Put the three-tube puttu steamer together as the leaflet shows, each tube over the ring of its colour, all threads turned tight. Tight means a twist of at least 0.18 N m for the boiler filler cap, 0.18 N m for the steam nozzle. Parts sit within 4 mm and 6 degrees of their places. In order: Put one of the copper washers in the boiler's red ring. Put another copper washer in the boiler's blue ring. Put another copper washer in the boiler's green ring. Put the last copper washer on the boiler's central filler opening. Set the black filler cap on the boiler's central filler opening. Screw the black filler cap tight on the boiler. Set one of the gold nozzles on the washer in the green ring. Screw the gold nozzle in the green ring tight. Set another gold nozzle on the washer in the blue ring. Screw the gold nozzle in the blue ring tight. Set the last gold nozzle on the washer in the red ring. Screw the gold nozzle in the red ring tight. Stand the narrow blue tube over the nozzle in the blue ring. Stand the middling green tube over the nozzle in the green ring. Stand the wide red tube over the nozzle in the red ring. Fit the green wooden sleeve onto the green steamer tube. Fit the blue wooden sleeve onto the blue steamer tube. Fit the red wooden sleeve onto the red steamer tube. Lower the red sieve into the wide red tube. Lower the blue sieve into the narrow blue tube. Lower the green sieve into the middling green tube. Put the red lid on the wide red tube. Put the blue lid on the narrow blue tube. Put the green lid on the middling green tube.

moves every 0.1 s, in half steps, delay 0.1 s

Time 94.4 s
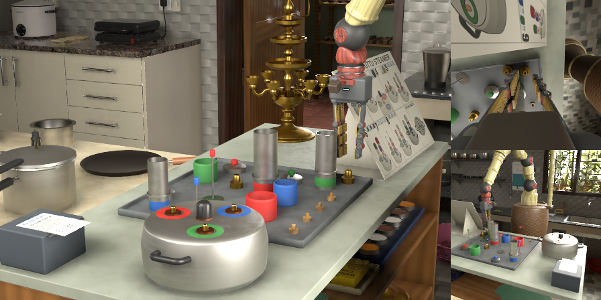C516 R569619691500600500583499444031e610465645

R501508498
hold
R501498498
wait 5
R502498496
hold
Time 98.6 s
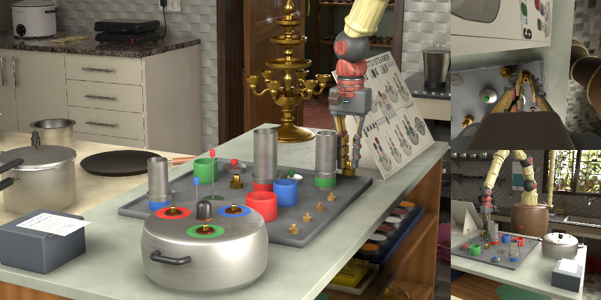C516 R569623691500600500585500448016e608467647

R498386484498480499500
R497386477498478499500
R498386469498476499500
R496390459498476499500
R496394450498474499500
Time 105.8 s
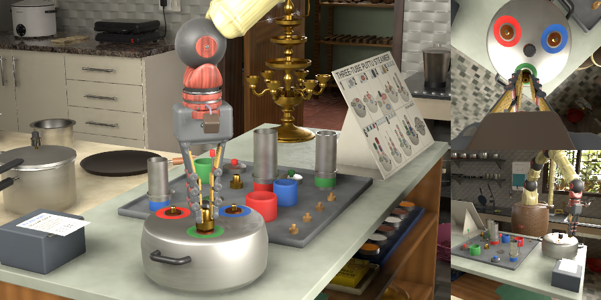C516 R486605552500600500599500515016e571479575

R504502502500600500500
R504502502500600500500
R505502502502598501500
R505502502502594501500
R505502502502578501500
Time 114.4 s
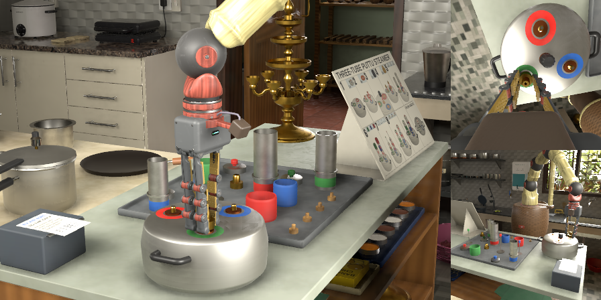C516 R486609552500600499569501572030e569481575

R501496503503610499500
R501496503502610501500
R503496503502610501500
R503496503500610500500
R503496503500610500500
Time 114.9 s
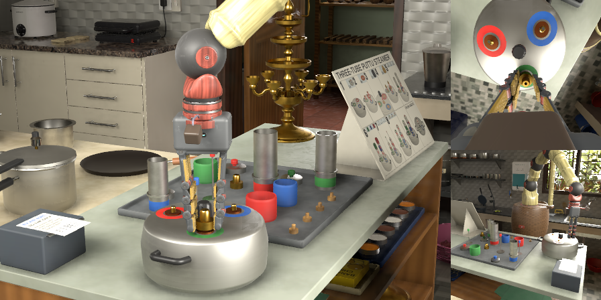C516 R485609552500600500598500479030e569481575

R503496503502606501500
R503496503502588501500
R504496502500564500510
R503496503500534500509
hold
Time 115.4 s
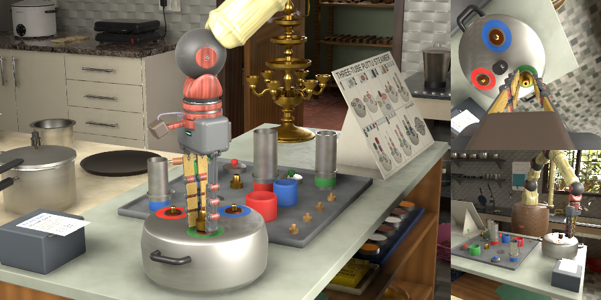C516 R485609552500600500549500413030e570481575

hold
hold
R504496502
hold
R503496497500500500500
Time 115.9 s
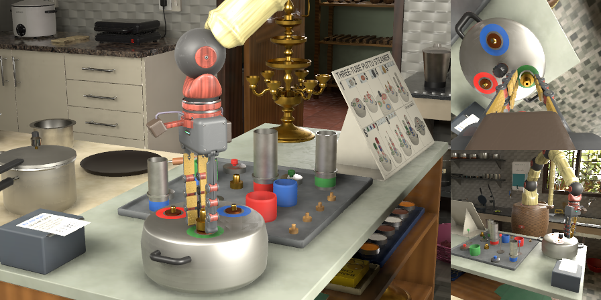C516 R485609553500600500544500410039e569481575

hold
hold
hold
R504496502500454500500
R504496502498410499500
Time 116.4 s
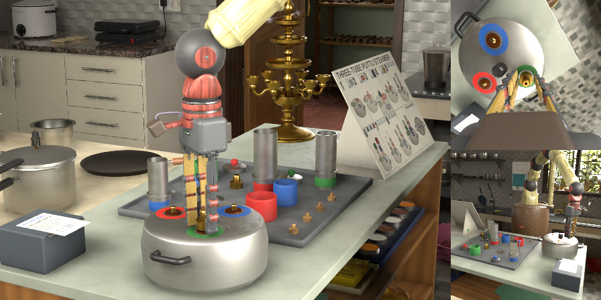C516 R485609552500600500544500410039e569481575

R504496502498392499500
R504496502500390500500
R504496502500390500500
R503496499498390499500
R502496501498390499500
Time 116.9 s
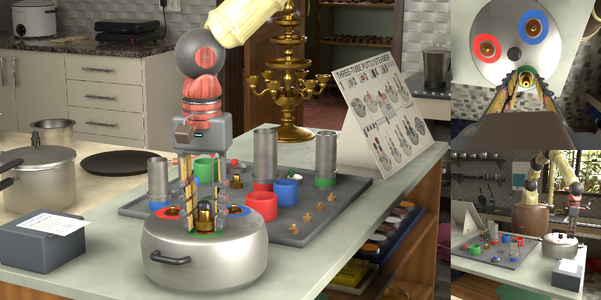C516 R485609552500600500598500482039e569481575

R504496502498390499500
R504496502500390500500
R504496502499390502500
R503496499498390499500
R503496499498392499500
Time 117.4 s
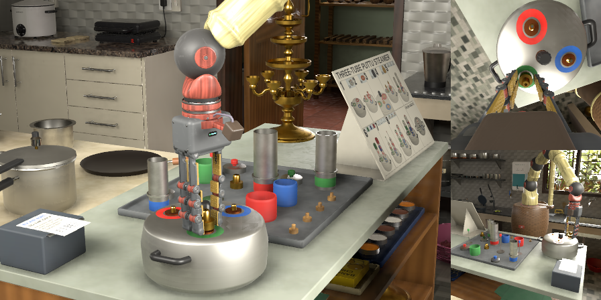C516 R485609552500600500567500574039e570481575

R502496501500392500500
R504496502500390500500
R504494502498390499500
R504496502498390499500
R504496502497390501500
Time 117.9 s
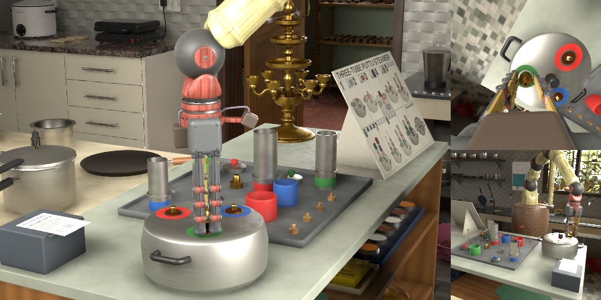C516 R485609552500600500472500596039e569481575

R504496500499390502500
R502496501500390500500
R502496501500390500500
R502496501498390499500
R504496500498390499500
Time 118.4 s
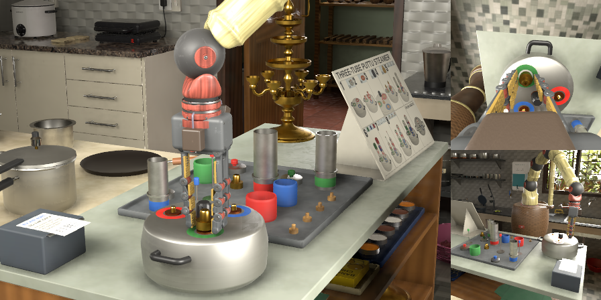C516 R485609552500600500404500526039e569481575

R504496500500390500500
R504496502499390502500
R502496501497392501500
R504496502498392499500
R502496501500390500500
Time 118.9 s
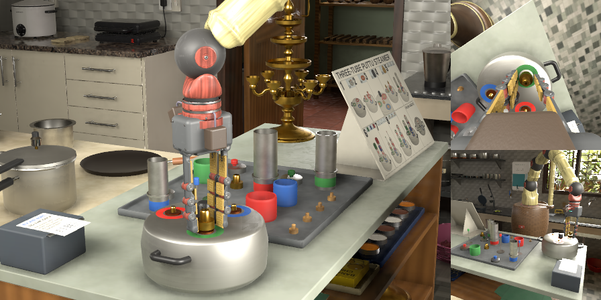C516 R485609552500600500427500432039e569481575

R503496499500394500500
R504496500500412500500
R504496502498436499500
R504496502497466501500
hold
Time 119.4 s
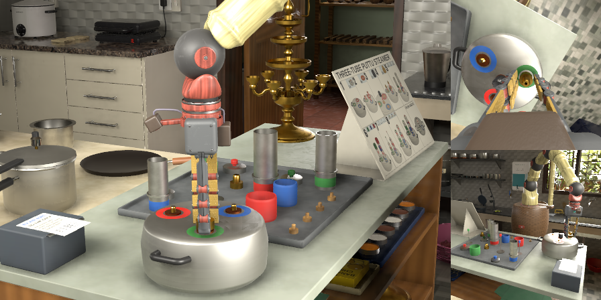C516 R485609552500600500503500400039e569481575

hold
R502494501500500500486
hold
hold
hold
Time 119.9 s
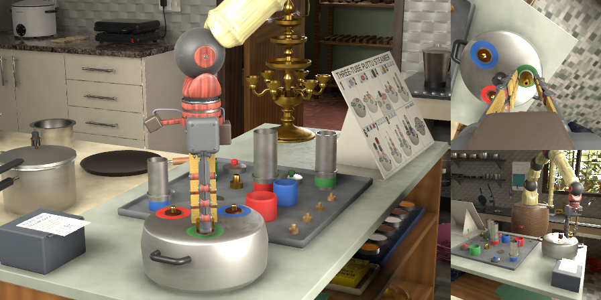C516 R485609552500600499508499400039e569481575

hold
R504496500
hold
hold
hold
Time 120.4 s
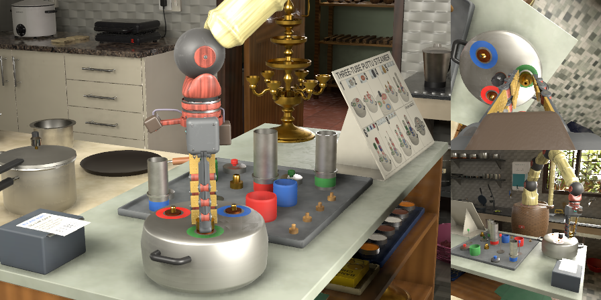C516 R485609552500600499508499400030e569481575

hold
R504496502502546501500
R504496502502592501500
R504496502502610501500
R504496502503610499500
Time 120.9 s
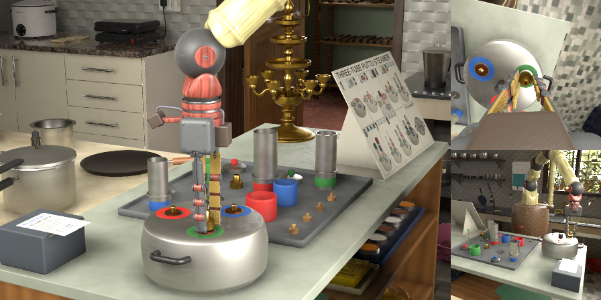C516 R485609552500600499466499406030e570481575

R504496502503610499500
R504496502503610499500
R504496502503610499500
R504496502501610498500
R504496502501610498500
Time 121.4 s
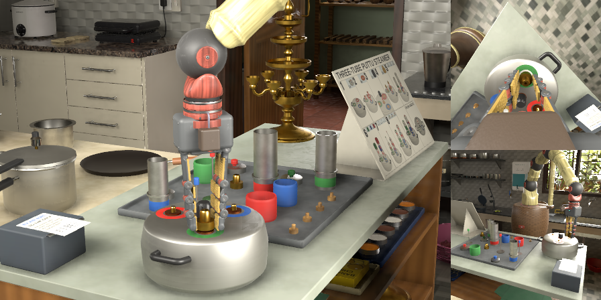C516 R485609552499600500402499480030e570481575

R504496502501610498500
R504496502501610498500
R504496502501610498500
R504496502500610500500
R504496502500610500500
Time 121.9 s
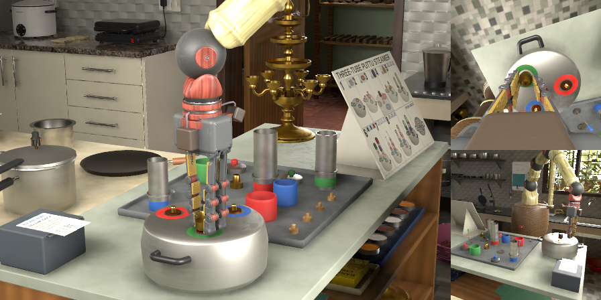C516 R485609552500600500431500573030e570481575

R504496502500610500500
R502496501500610500500
R502496501500610500500
R502496501502610501500
R501496503502610501500
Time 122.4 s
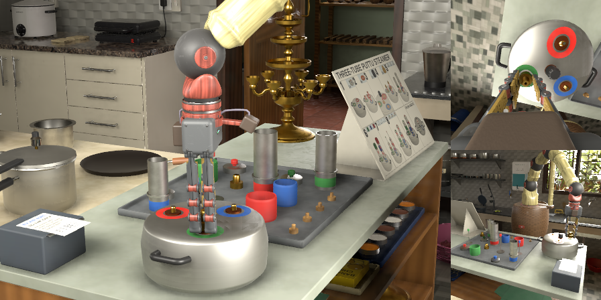C516 R486609552500600500526500597030e569481575

R501496503502610501500
R503498503501610503500
R503498503501610503500
R503498503502610501500
R503498503502612501500
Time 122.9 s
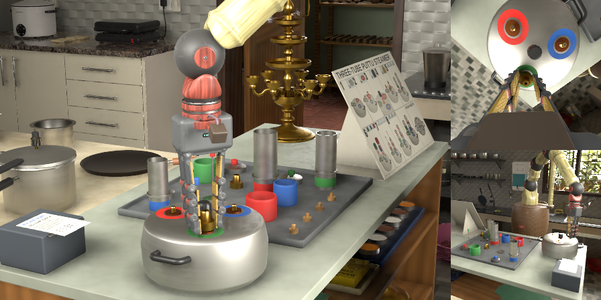C516 R486609552500600500596500529030e569481575

R503498503502612501500
R503498503502610501500
R503498503502610501500
R503498503504606502500
R503498503504588502500
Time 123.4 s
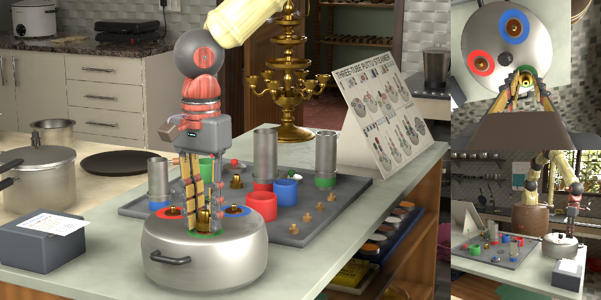C516 R485609552501600499574499433030e569481575

R503496503502564501510
R505496504502534501508
hold
hold
hold
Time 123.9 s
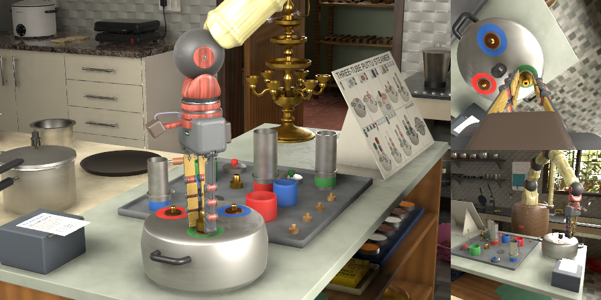C516 R485610552500600499543499410031e569481575

R504496502
hold
R503496499502500501500
hold
hold
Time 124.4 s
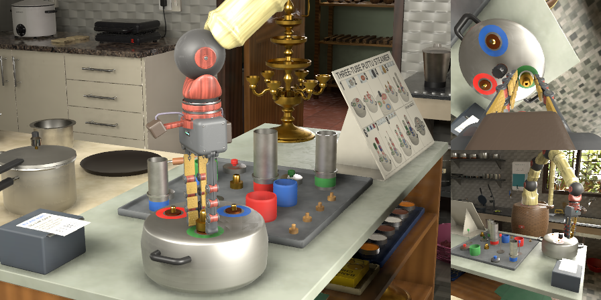C516 R486610552500600500543500410038e569481575

hold
R502496501500454500500
R502496501498410499500
R503496499498392499500
R504498502498390499500
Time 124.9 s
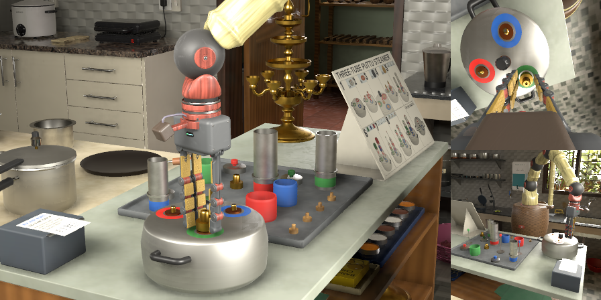C516 R485609552500600500576500435038e569481575

R504496502500388500500
R504496502499390502500
R504496500498390499500
R504496502498390499500
R502496501498390499500
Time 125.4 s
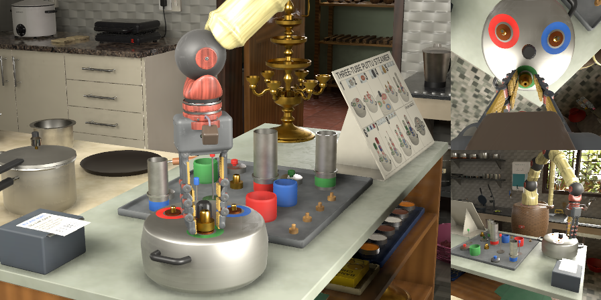C516 R486610552500600500595500531038e569481575

R502496501500390500500
R502496501500390500500
R504496500498390499500
R504496500498390499500
R504496502500390500500
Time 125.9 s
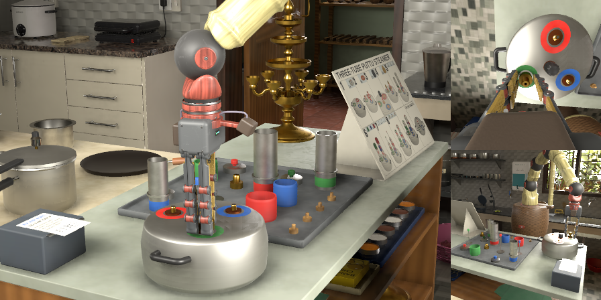C516 R486610552500600500523500597038e569481575

R502496501500390500500
R502496501498390499500
R502496501498390499500
R504496502500390500500
R504496500500390500500
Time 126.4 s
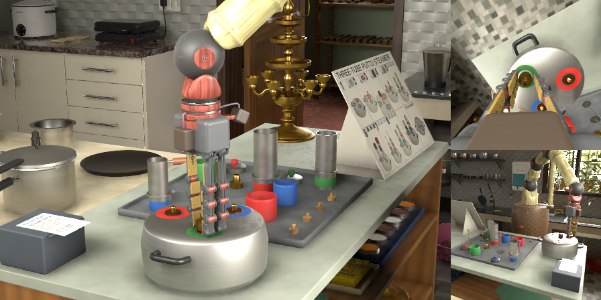C516 R485610552500600500429500570038e569481575

R504496500498390499500
R504496502498390499500
R504496502498390499500
R502496501499390502500
R502496501499390502500
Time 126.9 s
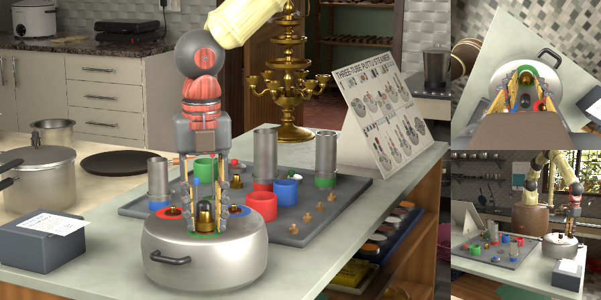C516 R485610552500600500403500476038e569481575

R504496500498390499500
R504494500498390499500
R502496501500390500500
R502496501500394500500
R504496502498412499500
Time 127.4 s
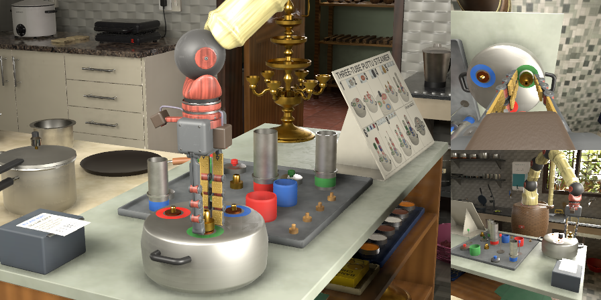C516 R485610552500600500469500405038e569481575

R504496502498436499500
R504496502500466500500
hold
hold
R504496500499500502486
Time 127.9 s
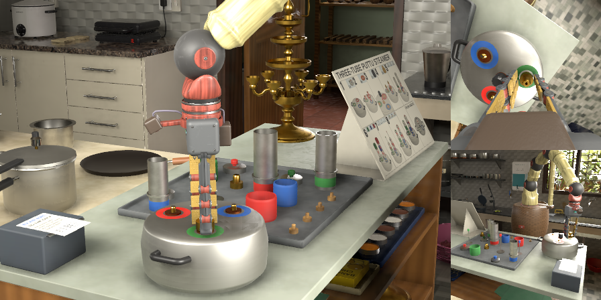C516 R485610552500600500508500400038e569481575

hold
hold
R502496501500502500500
hold
R502496501
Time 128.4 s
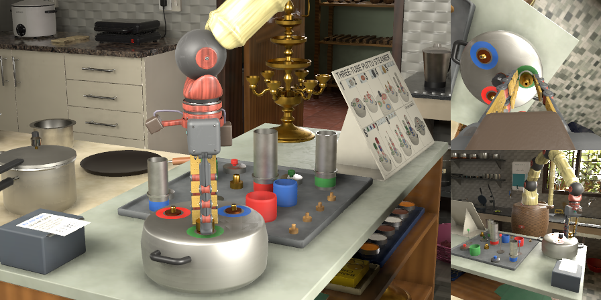C516 R486610552500600500508500400034e570481575

hold
hold
hold
hold
R503496503500544500500
R503496503502590501500
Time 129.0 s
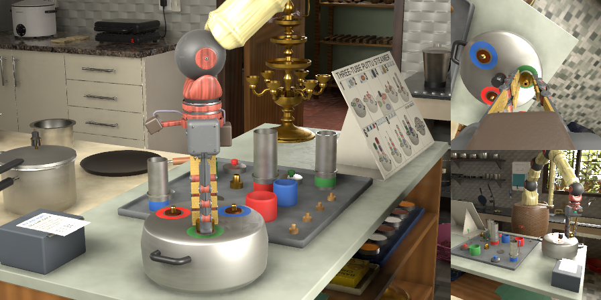C516 R486610552500600500508500400029e569481575

R503496503502608501500
R503496503502610501500
R503496503502612501500
R503496503502612501500
R503496503502612501500
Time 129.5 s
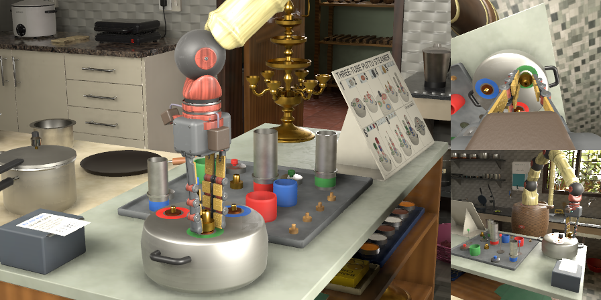C516 R485610552500600500425500434029e569481575

R503496503502612501500
R503496503502610501500
R503496503502610501500
R503496503502612501500
R503496503502612501500
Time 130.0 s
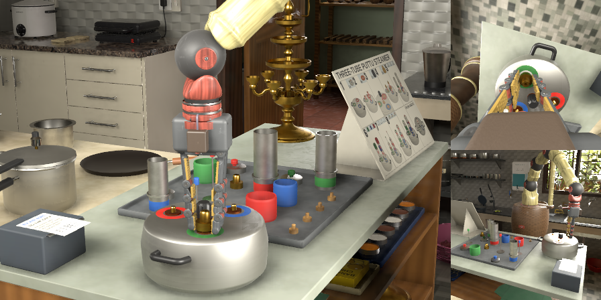C516 R485610552500600500404500528029e569481575

R503496503502612501500
R503496503502612501500
R503496503502612501500
R503496503503610499500
R503496503503610499500
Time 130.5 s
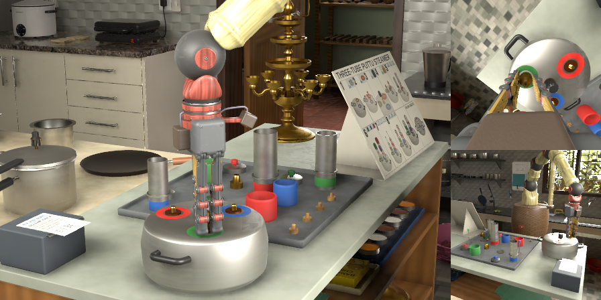C516 R485610552500600499474501597029e569481575

R503496503502612501500
R504496502504612502500
R504496502504612500500
R504496502503610499500
R504496502503610499500
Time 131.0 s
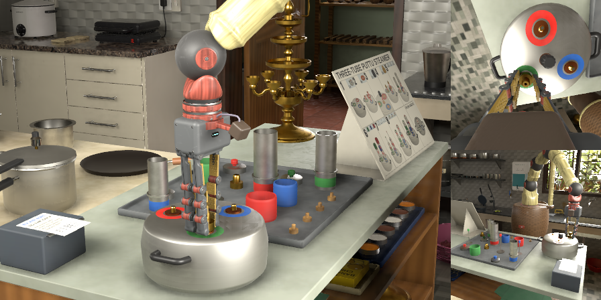C516 R485610552500600499569501572029e569481575

R503496503503610499500
R503496503503610499500
R503496503503610499500
R502496501503610499500
R501496503501610498500
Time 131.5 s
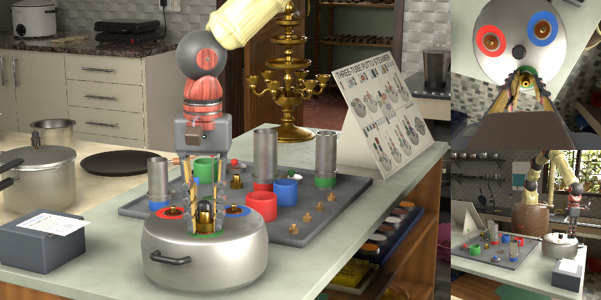C516 R486610552499600500598501479029e570481575

R501496503500606500500
R501496503500588500500
R501496503500564500510
R501496503500534500509
R501496503500512500500
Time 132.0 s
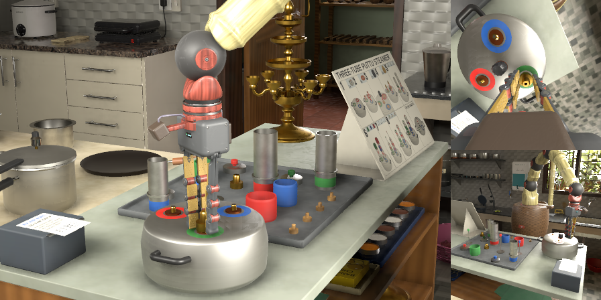C516 R486610552500600500549500413029e569481575

hold
hold
hold
hold
R504494500
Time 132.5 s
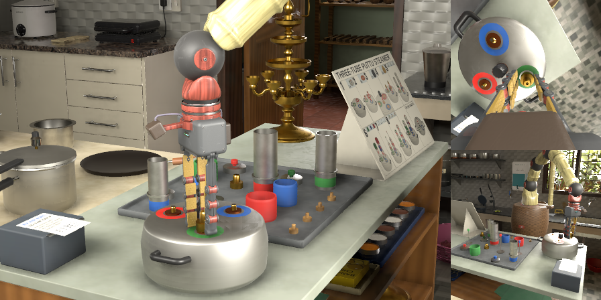C516 R485610552500600500544500410039e569482575

hold
hold
hold
R504496502500454500500
R504496500500410500500
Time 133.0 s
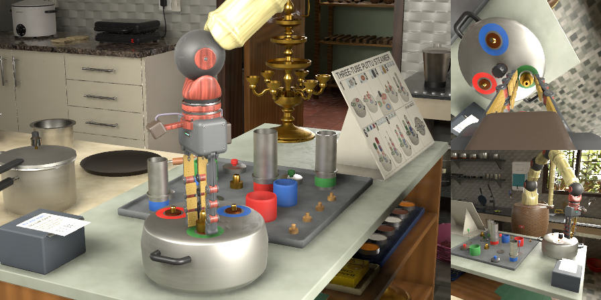C516 R485610552500600500548500412039e569481575

R504496500500392500500
R502496501498390499500
R502496501498390499500
R504496502498390499500
R504496500500390500500
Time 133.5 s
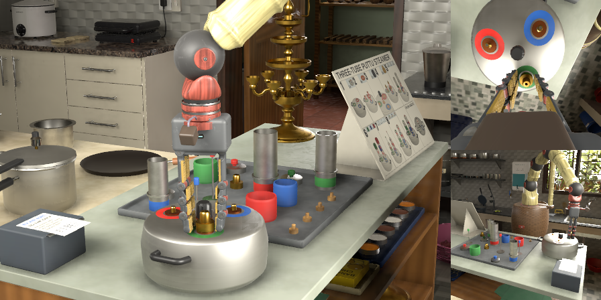C516 R485610552500600500600500492039e569481575

R504496502500390500500
R504496502498390499500
R502496501498392499500
R502496501498392499500
R504496502500390500500
